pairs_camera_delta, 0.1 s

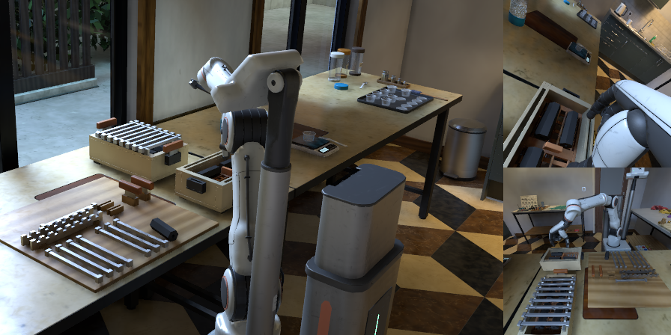R -36 -57 2029, -7 92 39, 72 -22 66, 61, tips 21 10 177, 21 123 178, 9 62 104, -14 57 92, -31 55 83. Base. Camera 867, 8 -92 -38

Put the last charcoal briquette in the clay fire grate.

position x=-21 y=+9 z=-31 rotation rx=-1.2 ry=+8.7 rz=+4.0 grip=-1 thumb thumb_x=+0 thumb_y=+0 thumb_z=+0 index index_x=+0 index_y=+0 index_z=+0 middle middle_x=+0 middle_y=+0 middle_z=+0 ring ring_x=+0 ring_y=+0 ring_z=+2 little little_x=+1 little_y=+0 little_z=+1 | base forward=+0 left=+0 turn_left=+0.0
